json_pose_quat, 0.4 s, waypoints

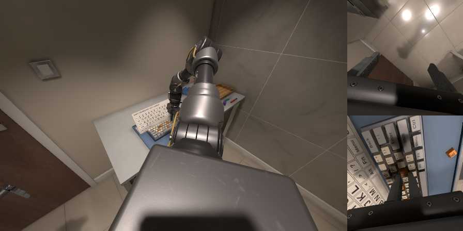R 258 -691 54, 8 11 -99, -82 57 0, 14. L 643 -7 118, 0 0 -100, 0 100 0, 110. Head -74 39. Camera 74 -83 618, 22 -74 -63, -96 -28 0
{"right": {"position": [0.258, -0.691, 0.054], "rotation": [0.060, -0.460, 0.885, 0.032], "gripper": 0.014}, "left": {"position": [0.643, -0.007, 0.118], "rotation": [0.000, 0.000, 1.000, 0.000], "gripper": 0.110}, "head": [-1.288, 0.686]}

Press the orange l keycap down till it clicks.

{"right": {"position": [0.257, -0.692, 0.055], "rotation": [0.053, -0.460, 0.886, 0.029], "gripper": 0.020}, "left": {"rotation": [0.000, -0.001, 1.000, 0.000]}}
